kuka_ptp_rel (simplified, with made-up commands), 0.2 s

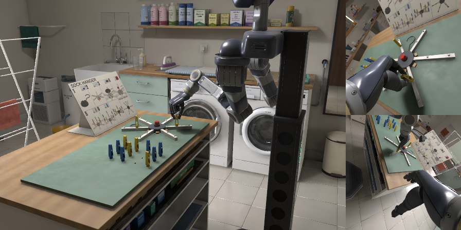R joints 106 43 -50 111 86 -116 -52, 270 -402 172, 0 0 -100, 71 71 0, 96, tips 15 -12 123, 21 106 124, 4 106 125, -13 107 122, -28 104 102. L joints -82 48 50 77 -70 -90 59, 447 -84 86, 0 0 -100, -83 -57 0, 3, tips 14 -33 124, 16 -57 125, 7 -45 63, -10 -43 56, -22 -42 51. Torso joints 613. Base. Camera -248 1390 603, 42 -86 -30, -90 -43 -1

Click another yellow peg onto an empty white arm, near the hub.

R: PTP_REL {A1 -0.01, A2 0.01, A3 -0.01, A4 -0.07, A5 -0.02, A6 0.01, A7 -0.05}
L: PTP_REL {A1 -0.53, A2 -1.33, A3 0.00, A4 1.78, A5 1.91, A6 1.27, A7 -3.36}
L: GRIP(0.5)
